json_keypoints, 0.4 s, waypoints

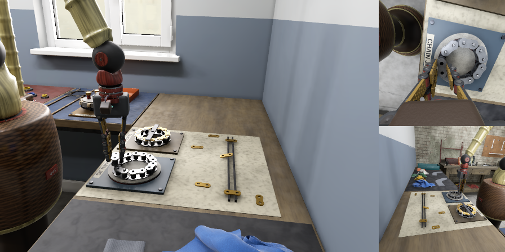R 433 -21 871, 0 0 -100, 97 26 0, 22. Base. Camera 749 -735 1261, -13 92 -37, 99 15 4
{"arm": {"points": [433.2, -21.3, 990.9, 412.3, -26.3, 871.0, 453.3, -15.3, 870.9]}, "base": [0.0, 0.0, 0.000]}

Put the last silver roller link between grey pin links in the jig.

{"arm": {"points": [433.4, -21.1, 971.2, 423.5, -23.3, 851.2, 442.8, -18.1, 851.2]}}
